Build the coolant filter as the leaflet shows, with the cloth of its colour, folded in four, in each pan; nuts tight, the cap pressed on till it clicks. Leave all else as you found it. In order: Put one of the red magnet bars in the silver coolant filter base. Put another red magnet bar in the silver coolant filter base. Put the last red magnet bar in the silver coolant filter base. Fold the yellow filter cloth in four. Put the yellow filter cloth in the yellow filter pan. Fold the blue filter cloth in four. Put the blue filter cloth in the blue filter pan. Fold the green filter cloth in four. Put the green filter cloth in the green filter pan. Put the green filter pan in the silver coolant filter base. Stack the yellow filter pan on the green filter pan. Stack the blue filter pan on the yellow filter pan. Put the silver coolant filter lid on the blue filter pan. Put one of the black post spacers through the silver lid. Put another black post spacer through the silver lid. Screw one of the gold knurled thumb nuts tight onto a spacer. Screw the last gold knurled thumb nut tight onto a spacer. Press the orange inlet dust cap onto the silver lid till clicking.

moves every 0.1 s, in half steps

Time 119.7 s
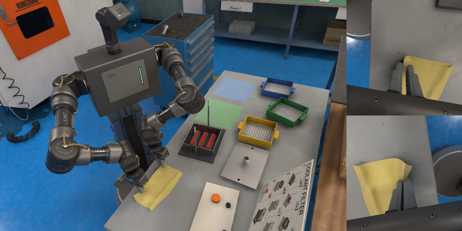C539 R438757420512599493416514553002e388656394 L462757458512599493584486447008e504655463

R500496500 L500498500
hold
hold
hold
hold
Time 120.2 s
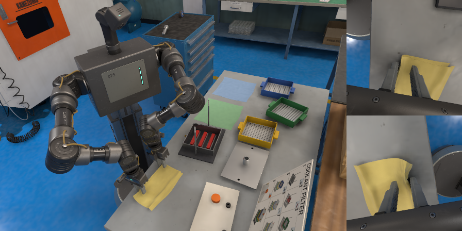C539 R438756420512599493416514553025e388655394 L462757457512599493584486447025e504655463

hold
R500484500500500500507 L500482500500500500507
R500466500500500500510 L500464500500500500510e499466496
R500450500 L502456499
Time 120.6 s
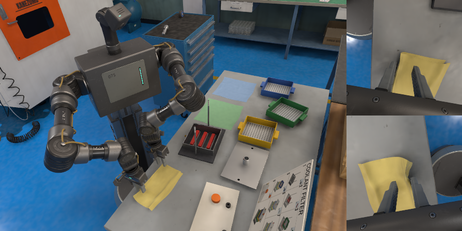C539 R438752420512599493416514553034e387653394 L462752457512599493584486447035e504651463

R501440496 L502460499500504500500
R499434484501500504500 L504464492503514503500
R495438472504500507500e489438497 L508472485506524504500
R494446462504500507500 L510478478508532506500
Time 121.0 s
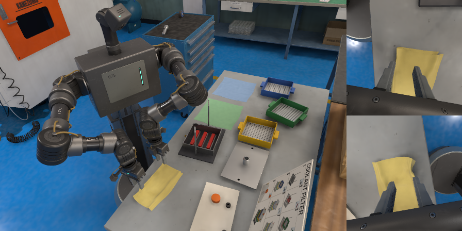C539 R438739416509599494416511553035e386642393 L463745455509599494577489437035e507645463

R492454456505500509500 L508482474508536506500
R490462457505500509500 L508488474508536506500
R488468458504500507500 L509492476506536506500
R487472460504500507500 L507492477504536507500
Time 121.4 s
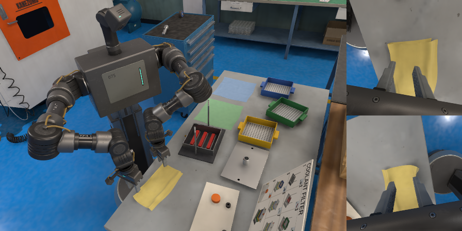C539 R435731407504600498416504553035e382635393 L465743450503600498558496419035e512642465

R486472463504500507500 L507494477504538505500e509482503
R482470464504500505500 L507496477503538503500
R480468464 L505498477503538503500
R475468468501500502500 L501500479503538501500
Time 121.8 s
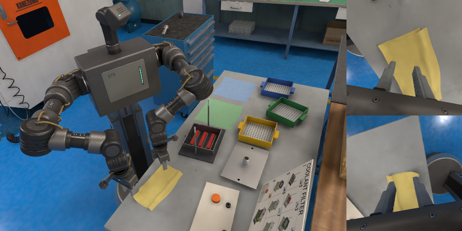C539 R432726400501600500415501553035e378630393 L466742446501600500537500407035e513639465

R474464471 L501498477501538502503
R471462474 L501498477500538500500
R469462476500500500504 L501500479500536500507
R467462475 L497500478498536501500
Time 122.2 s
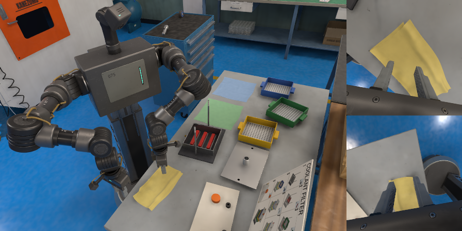C539 R426718394500600500415500553035e370624393 L466742441500600500510500401042e511638465

R465464476500500500506 L496502476498538501506
R465464476 L495502477500538500500
R464466478501500502503 L495502477500538500506
R462466479 L493502477500538500500e472490492
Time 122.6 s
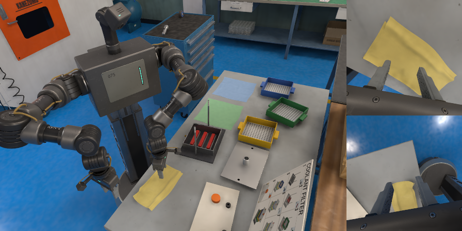C539 R418710389500600500415500553044e362620394 L465742435500600500479500402054e507637463

R458468482500500500503 L493504477500538500506
R460470486e460472513 L491506478500536500500e481506493
R460472488e467462515 L491506480498532501504e489518499
R467478490e475472512 L491506486498526501500e491514497
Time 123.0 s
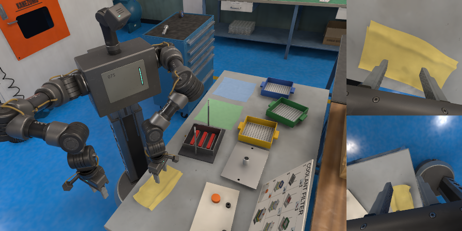C539 R410704386501600500415501553047e354614396 L463743431500600500456500410064e503638462

R473484494 L494504487500522500500e486508496
R480490496 L495504491500516500500e489510497
R486492496500500500503 L496502495500510500500e496510499
R493494498
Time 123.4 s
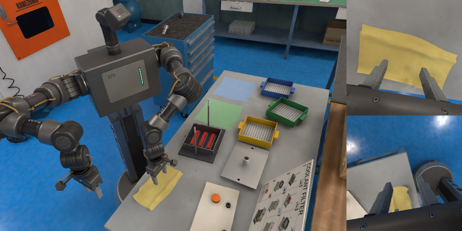C539 R406702385501600500415500553047e349613398 L462744429500600500447500415064e501639462

hold
L502500499
hold
hold
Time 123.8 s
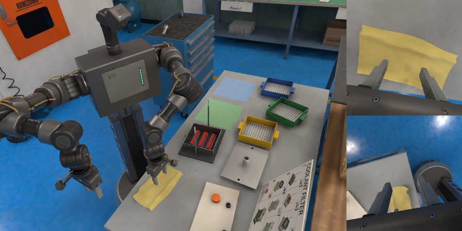C539 R406702385501600500415500553050e349613398 L462744429500600500447500415064e501640462

hold
L492510502
L486520502
L482530502e486534496
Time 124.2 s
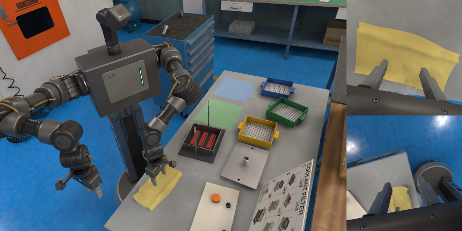C539 R406702385501600500415500553050e349613398 L461746429500600500447500415064e500641461

L482532502e491544497
L486534502e494542500
L490532501
L494526500
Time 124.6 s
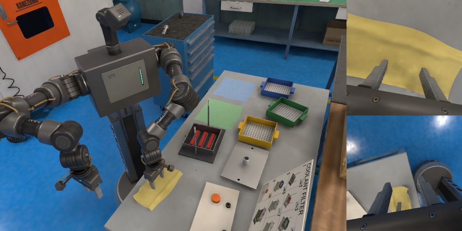C539 R406702385501600500415500553050e349613398 L458754429500600500447500415064e498649461

L497518499
R500500500 L498514501
L501512502e506518504
L501510502e505524503
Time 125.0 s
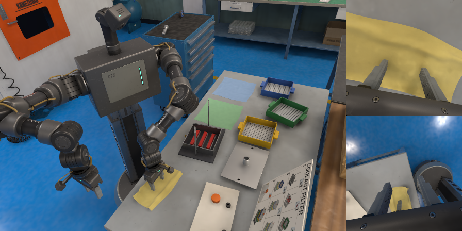C539 R406702385501600500415500553050e349613398 L458757430500600500447500415064e497653461

L502510499e506518504
L500510500e501514502
L500510500
hold
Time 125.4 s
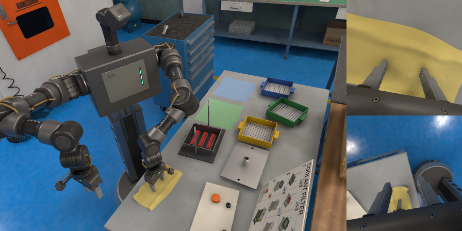C539 R406702385501600500415500553050e349613398 L458759429500600500447500415064e498656461

hold
hold
L500502500500500500494
L502502499500500500490
L502502499500500500490
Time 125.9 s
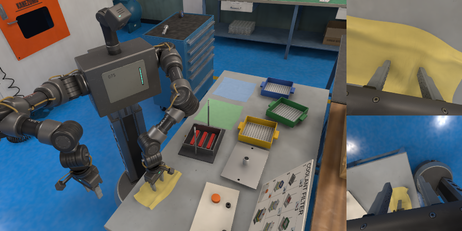C539 R406702385501600500415500553050e349613398 L458759429500600500447500415054e498656461

L504502499500500500490
L504502499500500500490
L504502499500500500490
L504502499
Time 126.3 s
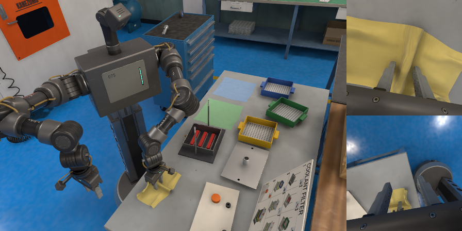C539 R406702385501600500415500553050e349613398 L458759429500600500447500415034e498656461

L504502499500500500493
L504502499
L504502499500500500493
L504502499
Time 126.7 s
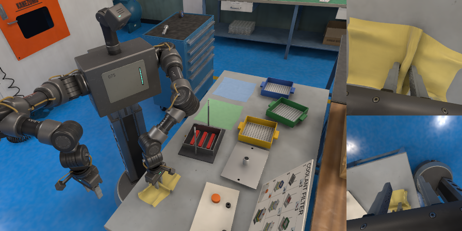C539 R406702385501600500415500553050e349613398 L459759429500600500447500416020e498656461

L504502499500500500492
L504502499
L504502499500500500494
L504502499500500500494
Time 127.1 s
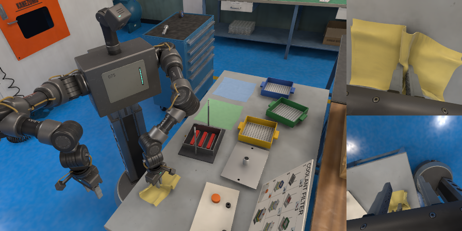C539 R406702385501600500415500553050e349613398 L459759428500600500446500416008e499656462

L504502499
hold
hold
hold
L503494501
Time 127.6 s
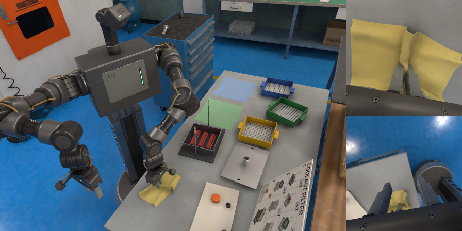C539 R406702385501600500415500553050e349613398 L459759428500600500446500416007e499656462

L503484501
L502478499
L500478500
L500478500
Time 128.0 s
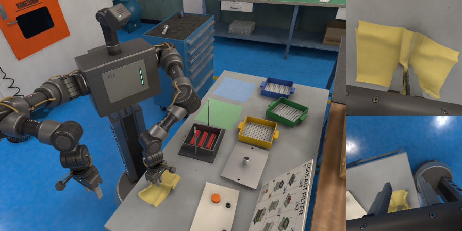C539 R406702385501600500415500553050e349613398 L460755428500600500446500416007e500653462

L500478500
L500480500
L500482500
L500488500
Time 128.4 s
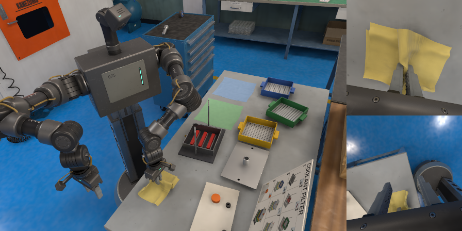C539 R406702385501600500415500553050e349613398 L460751428500600500446500416007e501651461

hold
hold
hold
L500486500
L500470500
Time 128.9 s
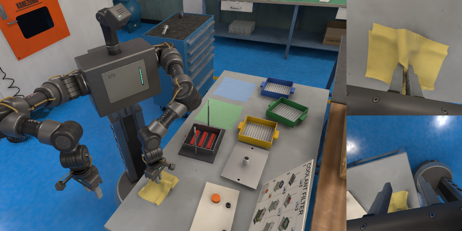C539 R406702385501600500415500553050e349613398 L459750428500600500446500416007e501650461

L500454500
L501448502
L502444499
L502444499
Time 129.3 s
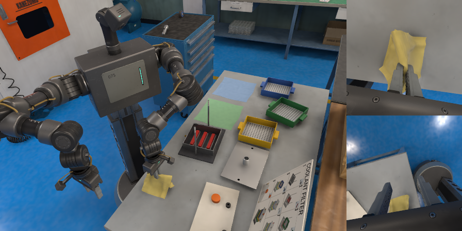C539 R406702385501600500415500553050e349613398 L460738428500600500446500416007e503642462

L502444499
L501442497
L505442496e499452504
L511444494
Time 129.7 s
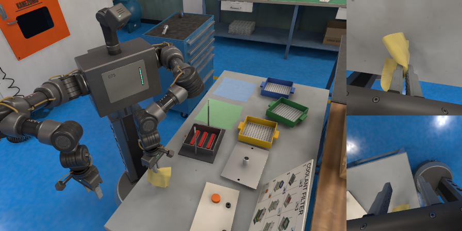C539 R406702385501600500415500553050e349613398 L460726427500600500446500416007e504634463

L529452491
L550460486
L568468484
L577474486
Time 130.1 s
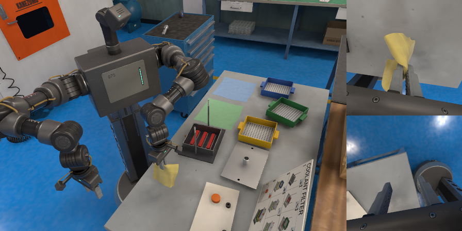C539 R406702385501600500415500553050e349613398 L469718425500600500446500416007e509627466

L580478487
L579482489
L579486491
L582488493
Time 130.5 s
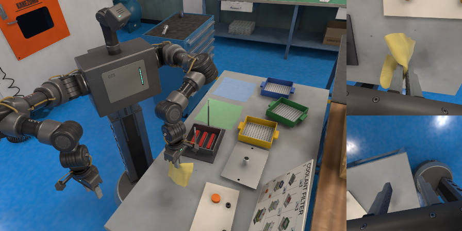C539 R406702385501600500415500553050e349613398 L488714422500600500446500416007e518624470

L584490498
L584492507
L582494513
L581496518
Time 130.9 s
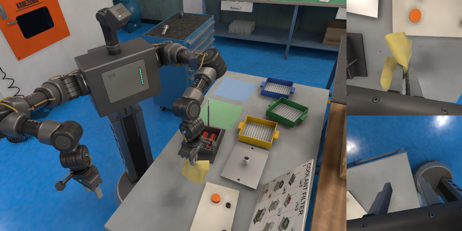C539 R406702385501600500415500553050e349613398 L505713424500600500446500416007e528622476

L580496520e542488533
L579496523
L578496525499500498500
L579498529
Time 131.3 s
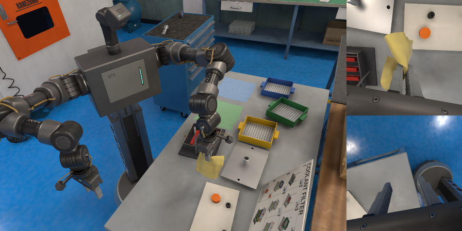C539 R406702385501600500415500553050e349613398 L522712429500600500446500416007e537621483

L577498532
L576498532
L574500535
L573498537
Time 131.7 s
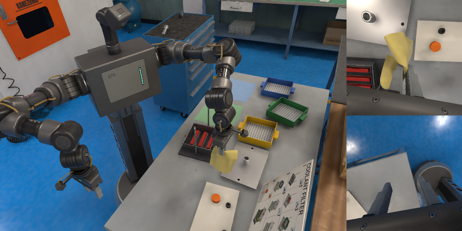C539 R406702385501600500415500553050e349613398 L538712436500600500446500416007e545620492

L570498542
L568498547
L567500552e533492550
L563500553
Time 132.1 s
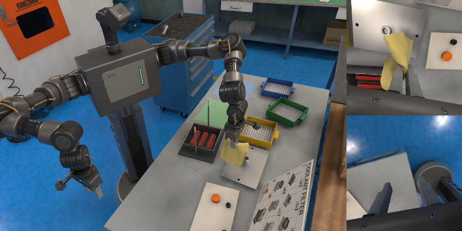C539 R406702385501600500415500553050e349613398 L552712446500600500446500416007e553620502

L560500556
L560500556500498500500
L561502558
L559502561502498499500
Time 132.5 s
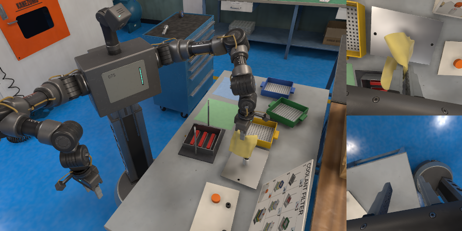C539 R406702385501600500415500553050e349613398 L564712458500600500447500415007e560620514

L557502559502496499500
L557502559500496500500
L556504562500496500500
L552504563500496500500e522514562
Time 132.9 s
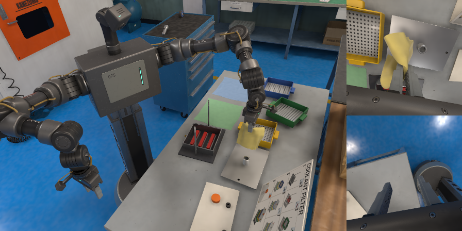C539 R406702385501600500415500553050e349613398 L576713471500600500450500414007e564621526

L550504564500496500500
L548504564500496500500
L542504560500496500500
L536502553500496500500
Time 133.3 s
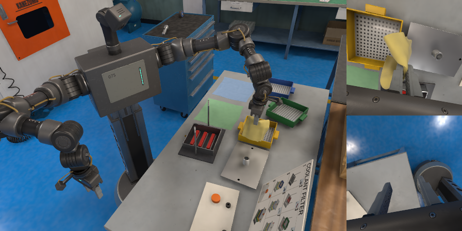C539 R406702385501600500415500553050e349613398 L586714484500600500452499412007e568623538

L529502543502496499500
L523502539502496499500
L516502531
L511502522
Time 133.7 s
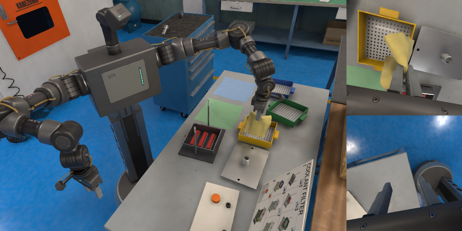C539 R406702385501600500415500553050e349613398 L590714491500600500454500411007e569624544

L506500511
L503500503
hold
hold
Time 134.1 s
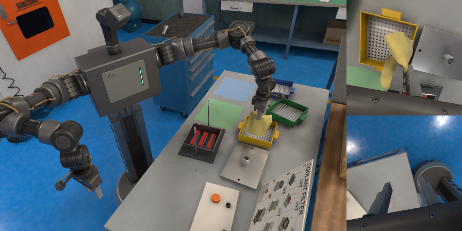C539 R406702385501600500415500553050e349613398 L591714492500600500454500411007e569625545

hold
hold
hold
hold
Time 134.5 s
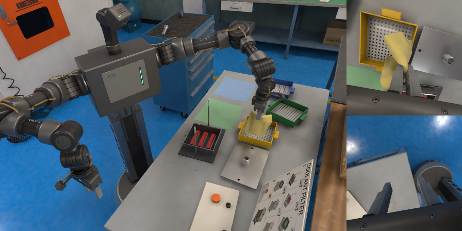C539 R406702385501600500415500553050e349613398 L591714492500600500454500411007e569625545

hold
hold
hold
hold
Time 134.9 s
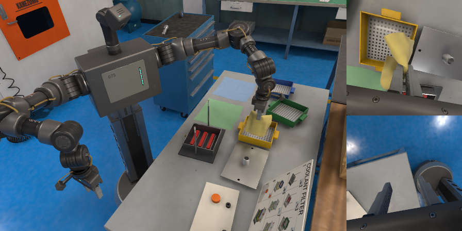C539 R406702385501600500415500553050e349613398 L591714492500600500454500411007e569625545

L506502513
L512504525
L519508538
L522510543
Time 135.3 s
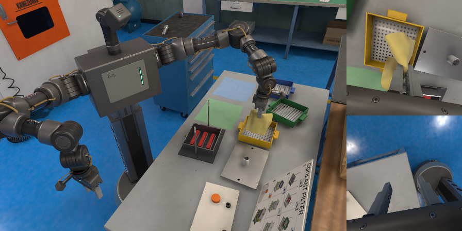C539 R406702385501600500415500553050e349613398 L593716498500600500454500411007e570626549

L524514547
L524518549
L524518547
L522518543
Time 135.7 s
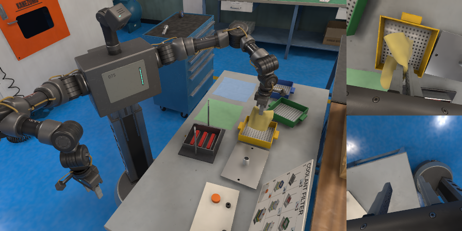C539 R406702385501600500415500553050e349613398 L598719507500600500454500411007e570628556

L521516538
L517516534
L516516531
L516516531
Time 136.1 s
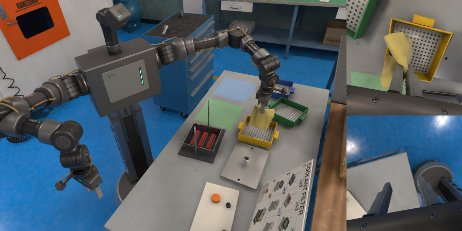C539 R406702385501600500415500553050e349613398 L602722514500600500454500411007e570631561

L514518529
L512520524e501522516
L506524513e502524512
L501526502501498497500e502518499
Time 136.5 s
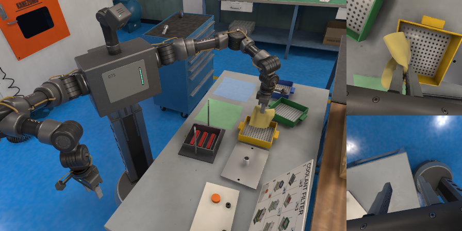C539 R406702385501600500415500553050e349613398 L604727518500600500454500411007e570635564

L495522491503500497500e502510487
L491518484505500496500
L490518482507500496500
L490520482507500496500
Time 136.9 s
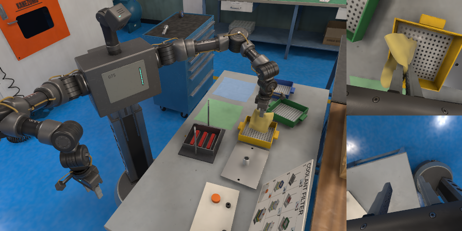C539 R406702385501600500415500553050e349613398 L603731515503600504454505411007e571636560

L490520482509500495500
L492520482509500495500
L490522482509500495500
L490522482509500495500
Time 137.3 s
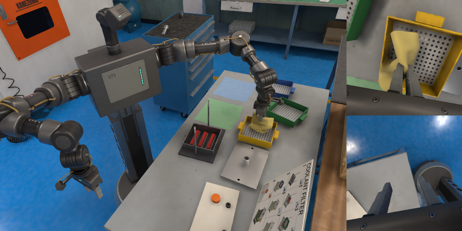C539 R406702385501600500415500553050e349613398 L601736512506599511455512412007e571638552

L489520480509500495500
L489520480509500495500
L489520480510500497500
L489520480509500495500
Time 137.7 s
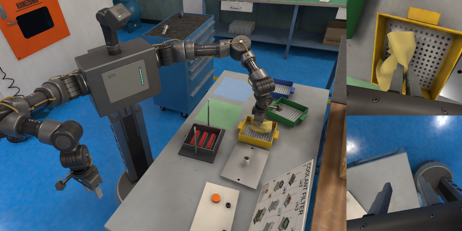C539 R406702385501600500415500553050e349613398 L599740507509598518455520413007e571640543

L490520482509500495500
L491520484507500496500
L491520484507500496500
L491518484507500496500
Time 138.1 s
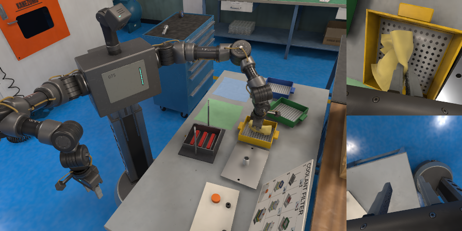C539 R406702385501600500415500553050e349613398 L597745504512597523456526414007e570643535

L491518484508500498500
L493518483508500498500
L493518483507500496500
L491518484507500496500
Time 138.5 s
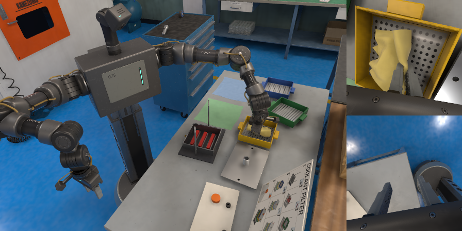C539 R406702385501600500415500553050e349613398 L595748501514595528456531416007e568646527

L491518484505500496500
L491520484505500496500
L493518485505500496500
L494516487506500498500
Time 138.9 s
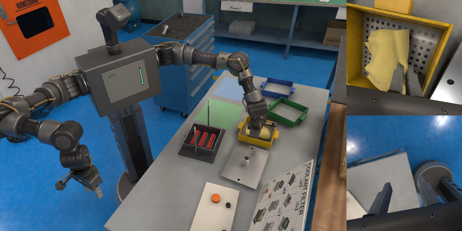C539 R406702385501600500415500553050e349613398 L593752497517593532457536417007e565649520

L496510493504500499500
hold
hold
hold
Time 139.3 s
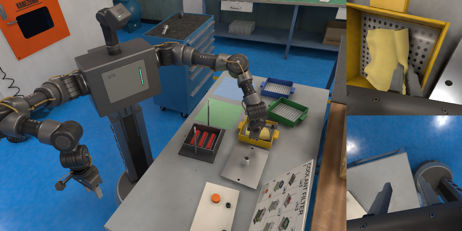C539 R406702385501600500415500553050e349613398 L593753497517593533457537418007e564651518

L500498500
hold
hold
L500498500
hold
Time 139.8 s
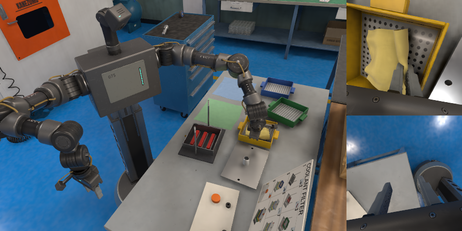C539 R406702385501600500415500553050e349613398 L593753497517593533457537418007e564651518

hold
hold
L500500500500500500506
L500498500
hold
